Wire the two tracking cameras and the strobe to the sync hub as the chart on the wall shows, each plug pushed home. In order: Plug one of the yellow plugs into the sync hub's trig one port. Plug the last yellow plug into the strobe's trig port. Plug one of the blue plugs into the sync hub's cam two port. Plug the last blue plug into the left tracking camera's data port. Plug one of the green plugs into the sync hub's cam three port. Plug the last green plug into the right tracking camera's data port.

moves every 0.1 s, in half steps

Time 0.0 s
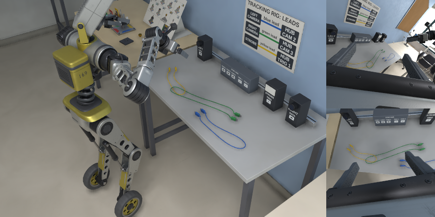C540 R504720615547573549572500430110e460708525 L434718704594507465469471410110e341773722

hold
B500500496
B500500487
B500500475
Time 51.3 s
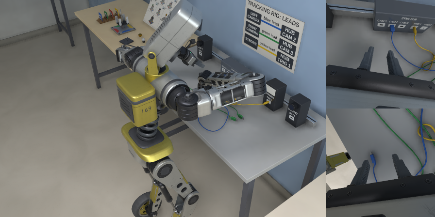C540 R530793602493596526594497535055e580716535 L541779677570567524532500405032e431749668

R448520503487476504500
R477508501494488502500
hold
hold
R500500500
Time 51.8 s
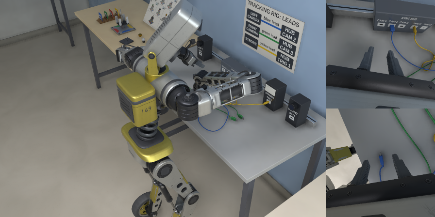C540 R526795602490597522590500543055e578717541 L541779677570567524532500405032e431749668

R498502501500500500484
R497514503
R497528505500502500481
R496540506
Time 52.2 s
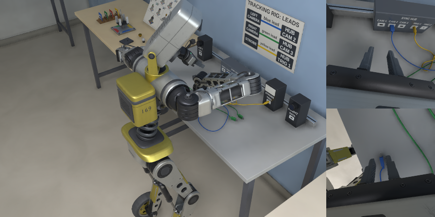C540 R525798603490597522591500542024e577720542 L541779677570567524532500405032e431749668

R494544506500502500500
R496540506
R499530503500502500489
R500520500
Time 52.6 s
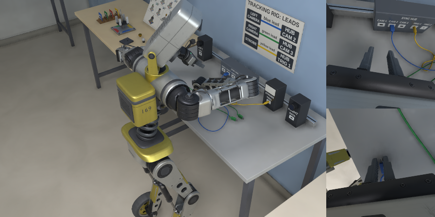C540 R524806604490597522591500541013e576725544 L541779677570567524532500405032e431749668

R501510502
hold
hold
R499500498500500500487
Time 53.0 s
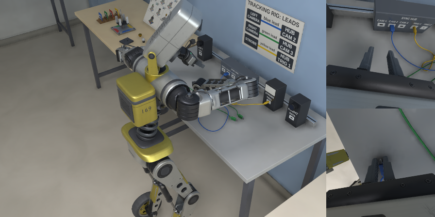C540 R524808604490597522591500541013e576726544 L541779677570567524532500405032e431749668

hold
R500500500
hold
hold
R500492500 L503500497497500497500
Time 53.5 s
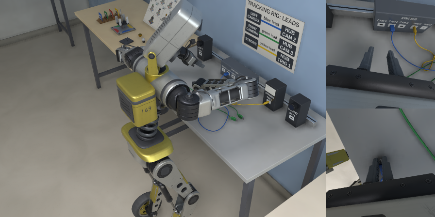C540 R524808604490597522591500541009e576726544 L541779677570567524532500405032e431749668

R501480502 L504500492494498496500
R507462508501506504500 L506500485489496493500
R515450518503514509500 L508498480484494489500
R525446536506526517500 L511498477479492488500
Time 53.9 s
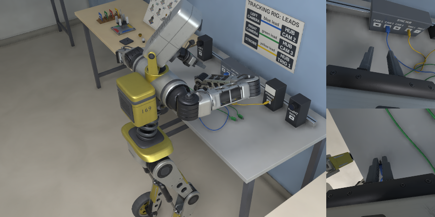C540 R526799607487596524594504534009e577723542 L543779673574564520535488407032e430751667

R535446554508538523500e509488482 L513498477479492488500
R544450563509546527500 L513496477479494488500
R548454566510548528500 L511496475478494486500
R548462566510548528500 L513496475478492486500
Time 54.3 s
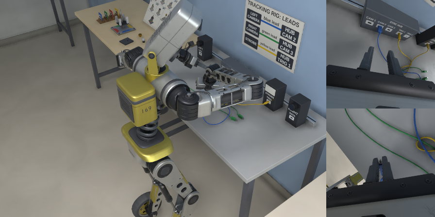C540 R536788621478591536597523502009e579722538 L545778668579560513538470412032e430755664

R548464568510548528500 L513498475479492488500
R550470567510550528500 L513496477479492488500
R550474567510550528500 L511496477478492486500
R550480567510550528500 L511498477478492486500
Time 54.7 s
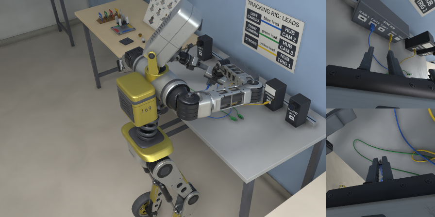C540 R547782635475582551584544469009e578726538 L548778663584554509539453421032e431761661

R550486567510550528500 L511496477480494486500
R550492567510548528500 L513496477481494487500
R552496567509548527500 L513496477479492488500
R551500563509548527500 L511496477479492488500
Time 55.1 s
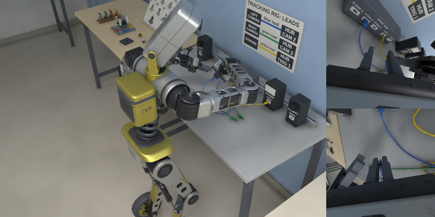C540 R558780650480574564557563446009e576731542 L551777658588547506538437432032e432768655

R547502558508544525500 L508496480482494489500e502528482
R536504543506532517500e487508523 L508498485487496492500e502520489
R522504528506520511500 L505498490492498494500
R511500513504510505500 L503498495497498497500
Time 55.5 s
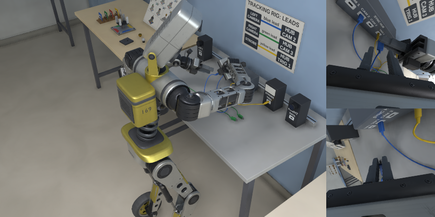C540 R565781658485569571537571440009e572733547 L552776655590542505536430438032e433772652

hold
hold
hold
L508506499
L518514496
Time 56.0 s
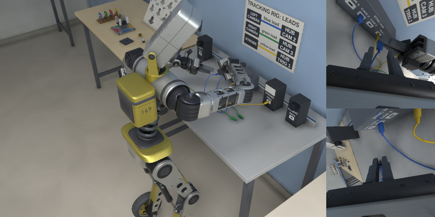C540 R565781658485568572536571439009e572734547 L553776655591542505536430439032e433773651

L530520494
L536522494500502500500
L533520497
L525516498500500500485
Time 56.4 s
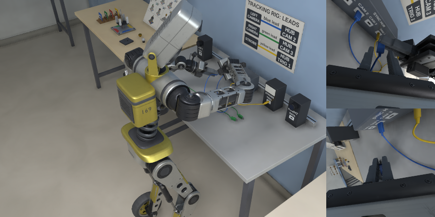C540 R565781658485568572536571439009e572734547 L560781654591542504536430439032e440777650

L515508499
L506504500
R496498501
hold
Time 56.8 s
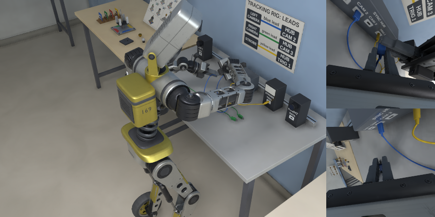C540 R566781658486568571536571439009e572734547 L561782654591542505536430439018e442778649

L501500502500500500491
L501500502500500500491
L501500502500500500491
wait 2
R498500501500500500514
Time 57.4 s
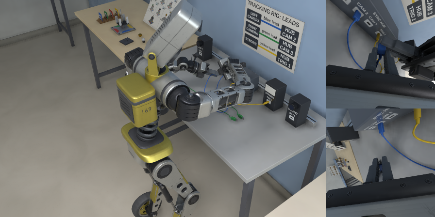C540 R565781658486568572536571439009e572733548 L561782654591542504536430439017e442777649

R498500501500500500505
L502500499
hold
hold
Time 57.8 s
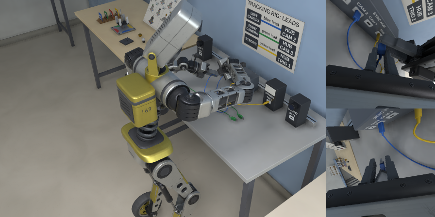C540 R565781659486568572536571439023e572733548 L562782654591542505536430439017e442777649

hold
hold
hold
R501498497500500500510
R501496496
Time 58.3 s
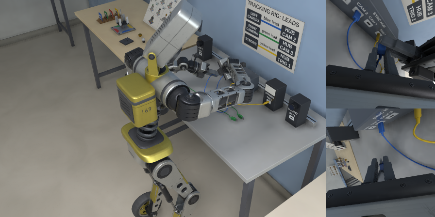C540 R565781658486568572536571439019e572733547 L562782654591542505536430439017e442777649

R503486484
R507470466
R512464447503492495504 L497500505503500501500
R517468433506482487500 L494498515505500503500
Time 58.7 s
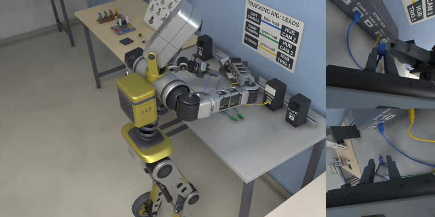C540 R567776651486568572538571441028e577730540 L561782654591542505536430438017e442777649

R522486423510470480505 L485496537508500506500
R525506418514458472500 L474492568516500509500e477456546
R526522415516450465506 L466492592522500514500e470440554
R526528415516448465500 L460494606526500514500e469434551
